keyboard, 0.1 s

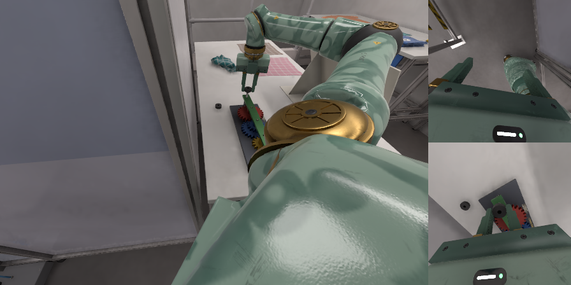R 137 322 583, 1 100 1, 99 -1 -16, 28. L -452 282 -279, 0 100 1, 47 0 88, 110. Base. Head -62 48. Camera 1280, 0 74 67, 100 0 0

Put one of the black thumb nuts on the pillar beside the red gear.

R> f2 x13
